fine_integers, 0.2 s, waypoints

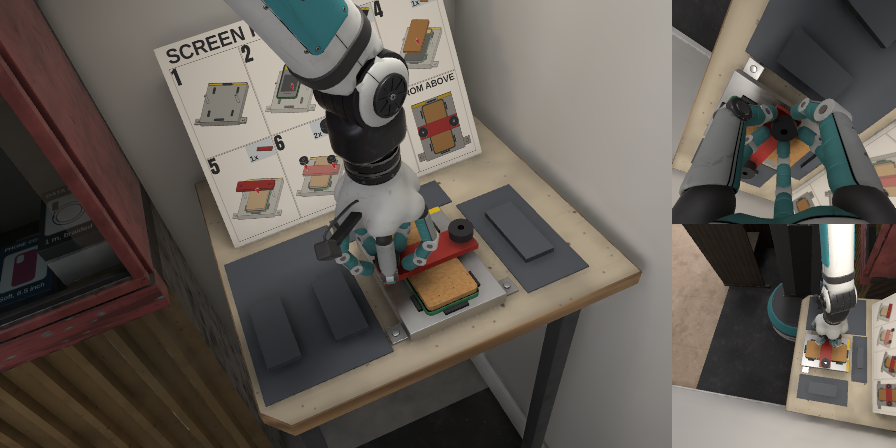R 555 207 62, 0 0 -100, 31 95 0, 37, tips 0 -26 146, 25 -8 147, 15 21 147, -16 21 147, -25 -8 147. Camera 423 -204 575, 13 69 -71, 92 -35 -17
55492,20654,6157,-4933,-31019,-42,3652,0,-2588,14618,2512,-845,14668,1546,2138,14690,-1606,2110,14678,-2475,-847,14657

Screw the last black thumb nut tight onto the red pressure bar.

55577,20619,6254,2466,-31339,34,3653,0,-2598,14618,2497,-847,14672,1555,2140,14697,-1585,2081,14671,-2420,-777,14584
